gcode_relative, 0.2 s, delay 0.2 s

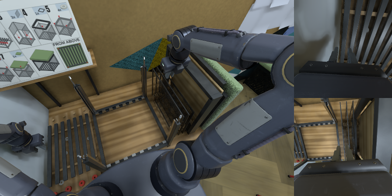R 425 -302 419, 25 -1 -97, 0 -100 1, 16. L 444 436 121, -1 6 -100, 0 -100 -6, 30. Base. Camera 40 -27 881, 53 -22 -82, -38 -92 0

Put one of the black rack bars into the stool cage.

T1 G91 G1 X0.6 Y-0.3 Z-0.2
T2 G91 G1 X0.0 Y-0.3 Z-7.1
